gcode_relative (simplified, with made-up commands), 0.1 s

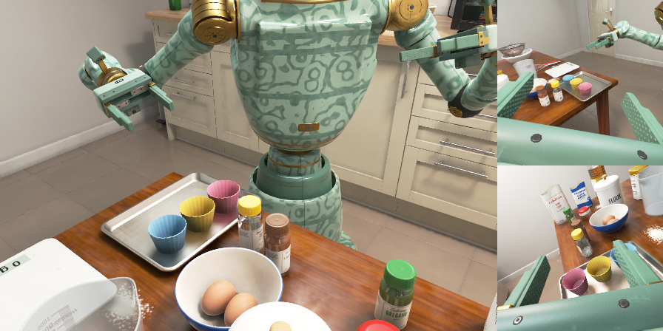R 400 -386 203, 80 56 -21, 53 -82 -20, 80. L 397 156 290, 12 -99 -7, -93 -8 -36, 110. Camera 1115 -266 470, -87 9 -49, 11 99 -3

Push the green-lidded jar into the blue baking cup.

T1 G91 G1 X16.9 Y16.8 Z-3.5 A-1.5 B1.7 C-1.2 S80.0
